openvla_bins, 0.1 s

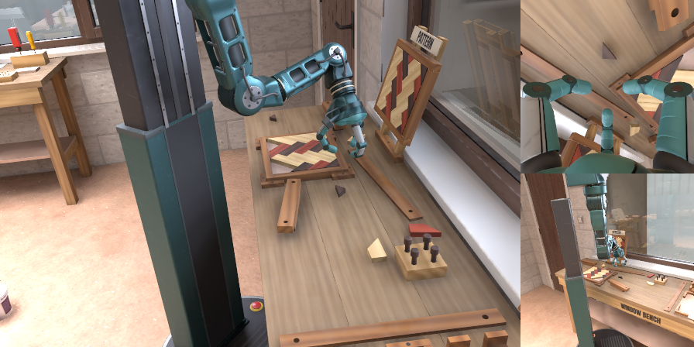R 228 -57 1248, 11 86 49, -38 -43 82, 51, tips 0 -34 138, 29 17 139, -29 17 138. Base. Camera 1479, -10 -87 -48

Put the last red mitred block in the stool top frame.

134 137 111 128 128 128 86 128 128 128 128 128 128 128 128 128 128 128 128
